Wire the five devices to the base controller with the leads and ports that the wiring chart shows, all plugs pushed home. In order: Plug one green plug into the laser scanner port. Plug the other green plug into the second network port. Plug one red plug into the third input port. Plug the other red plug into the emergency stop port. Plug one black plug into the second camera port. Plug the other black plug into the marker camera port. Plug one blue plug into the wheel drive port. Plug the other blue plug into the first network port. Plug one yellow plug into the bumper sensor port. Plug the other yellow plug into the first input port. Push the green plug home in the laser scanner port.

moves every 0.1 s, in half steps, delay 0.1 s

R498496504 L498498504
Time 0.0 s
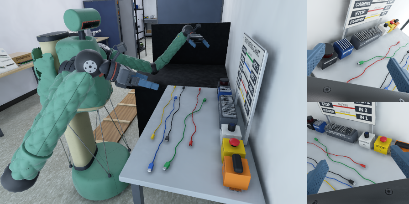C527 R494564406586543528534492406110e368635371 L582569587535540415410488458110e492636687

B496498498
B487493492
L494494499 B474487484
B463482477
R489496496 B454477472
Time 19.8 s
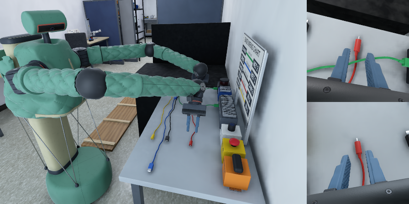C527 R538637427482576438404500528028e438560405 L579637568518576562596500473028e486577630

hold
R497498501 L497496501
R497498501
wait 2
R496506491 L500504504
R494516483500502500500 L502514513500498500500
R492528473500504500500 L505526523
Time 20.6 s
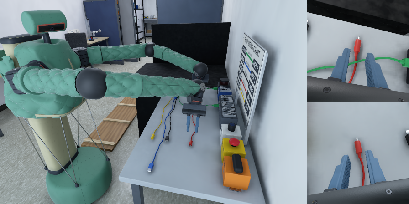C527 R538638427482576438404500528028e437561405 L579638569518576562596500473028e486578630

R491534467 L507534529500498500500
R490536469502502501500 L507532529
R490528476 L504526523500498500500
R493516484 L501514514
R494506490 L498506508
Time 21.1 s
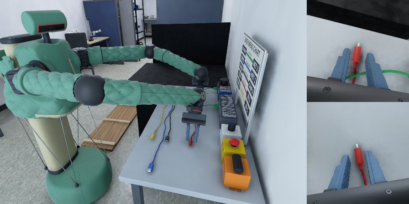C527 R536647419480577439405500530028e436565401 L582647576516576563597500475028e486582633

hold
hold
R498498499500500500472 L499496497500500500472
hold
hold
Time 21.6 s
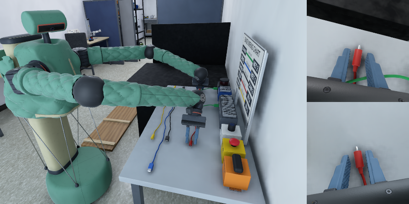C527 R536647419480577439405500530027e436566401 L582647576516576563597500475018e485582633

R496496498
hold
hold
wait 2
R499490497500498500500 L497488496500502500500
R502480492500494500500 L496478491500506500500
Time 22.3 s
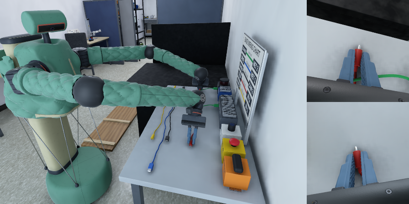C527 R536647419480577439405499530012e436565401 L582647576517576562597500474012e485582633

R505464482500486500500 L495464477500514500500
R510454474501478498500 L494456458500522500500
R513460473501470498500 L491460433501530498500
R513476475500464500500 L490474415501534498500
R513488480498462499500e493494492 L489486400500538500500
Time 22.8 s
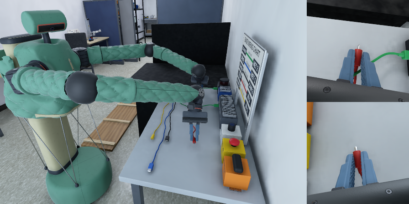C527 R539638413495577436400500508012e431559396 L580639563530576558589500454012e486577631

R512496486500464500500e491498491 L488492397500536500500
R511496488500462500500e489500487 L484494393500538500500
R510494485500462500500 L484494393500538500500
R507494488501462498500 L483496390500538500500e512504441
R507496488501464498500 L485494394500536500500e511502438
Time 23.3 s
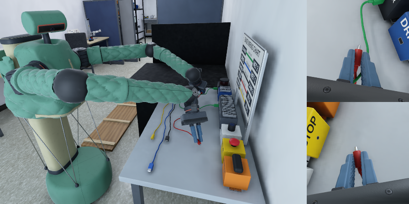C527 R543638409517576438403500474012e425555389 L577638535548576545568500427012e489576620

R510496490500462500500 L484496393497536501500e510504440
R511500488500462500500 L484498393497538501500
R512490491501464498500 L485492394498536499500
R508496490500464500500 L483498395500536500500
R509494491500462500500 L485496391500538500500
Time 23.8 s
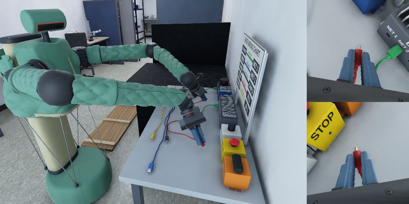C527 R546638406536576447418500443012e417554382 L573638506559576527540500409012e491575607

R509494491501462498500 L484496393498538499500
R508494493501462498500 L483496395498536499500e502508435
R508494493500462500500e482518483 L483494395500536500500
R508494493500464500500e487514486 L483492395500538500500
R510492494500464500500e487510486 L483492397498538499500
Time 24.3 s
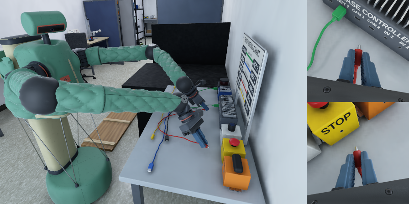C527 R549637404552576462442500419012e409555374 L569637477565576505507501400012e491574593

R509502496500462500500e491520488 L485502403498538499500
R515506494501462498500 L493506414498536499500
R522512494501466498500 L506514439497532501500
R525518496500474500500 L518520467497526501500
R521514500500482500500 L518516487500518500500
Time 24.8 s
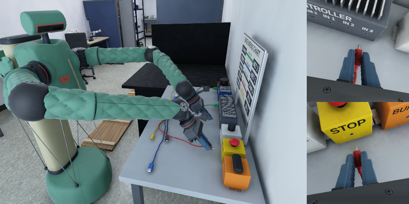C527 R554640402561577481470500405012e406559371 L569640457563576485477500403012e491578584

R513504501 L513506498
L504498500498502499500
R499496502500500500500 L499496502
L498496504500500500500
hold
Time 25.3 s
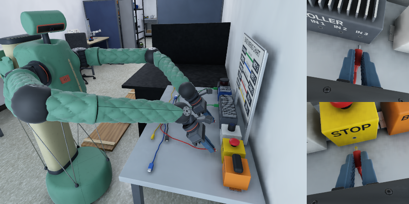C527 R556641401562577483473500404012e406560371 L571641456563576483473500404012e491579583

hold
hold
R498496504 L498496504
R497496505 L499496506
hold
L498498504
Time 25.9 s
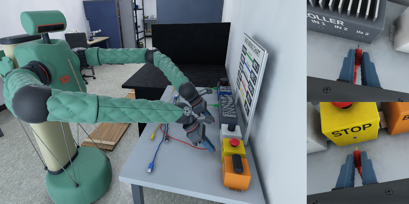C527 R556642402562577483473500404012e406560371 L571642457563576483474500404012e491579584

hold
R499496502
hold
R502496501 L502496501
R511494497 L510494499
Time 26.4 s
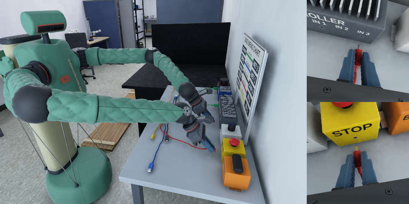C527 R556642402562577483473500404012e407560371 L572642457563576483474500404012e491579583

R519494494 L516494495
R519496494 L518496496
R515496497 L515496497
R513494498e525508521 L514494499
R514494499 L513496498
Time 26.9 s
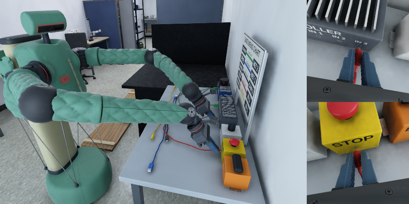C527 R560642400562577483473500404012e410561374 L576642455562576483474500404012e491580580

R520494497 L518496496
R520494497 L521496495
R518496496 L518496496
R509496500 L507496499
R501496503499498497500 L499496502
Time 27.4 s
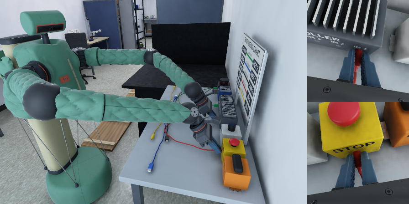C527 R562641399561578483473500404012e412561375 L577642455561577484474501404012e490581578

R495496504 L494496503498500499500
R494496503500500500500
hold
hold
R495496504500500500510 L495496504500500500510
R495496504500500500509 L495496504500500500509
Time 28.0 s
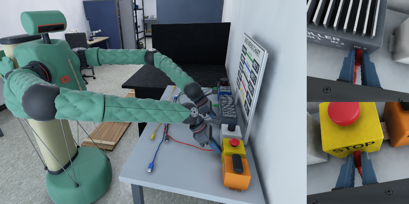C527 R562641399561577483473500404012e411560374 L577642455562577483473500404012e491580579

hold
hold
R498494504 L496494503
R493486505 L489486503
R483476506 L480474507
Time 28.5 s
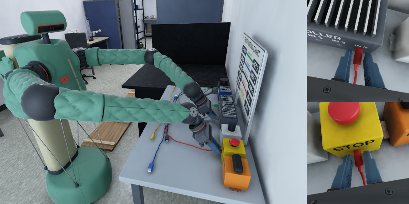C527 R562641400561577483473500404021e410560374 L577641455562577483473500404021e491580580

R469462510500502500500 L467460523500496500500
R458456514500506500500 L461452542500490500500
R456460522500514500500 L466462570500480500500
R460476526500524500509e510486510 L476480594499470502509e499490547
R464490528499530502500e522490519 L482494611499462502500
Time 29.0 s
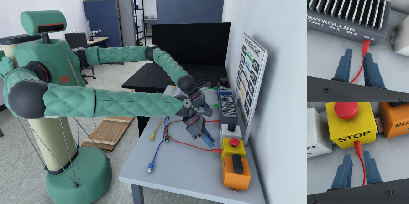C527 R553633403560577479467500406021e405554371 L569632466563577489483500401021e491574593

R463494530499534502500e523494520 L484496617502460501500
R461498529500536500500e525500521 L484500617502460501500
R461496529500536500500e529498525 L483496618500460500500
R460494531499536502500e531500526 L481496622499458502500
R462494532499536502500e534496530 L480496619501458503500
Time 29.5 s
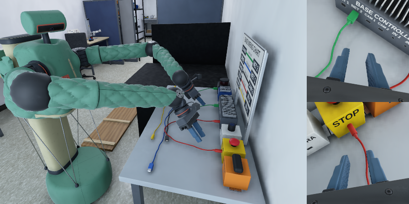C527 R543632410551577462439500421030e408551375 L564632496563577511519499402030e490571611

R462496532502536501500 L480496619502458501500
R461496529502534501500 L481498617502460501500
R459496530499536502500 L480498619500460500500
R460496531499534502500 L480498615499460502500e488506551
R461496533500534500500 L479498616501458503500
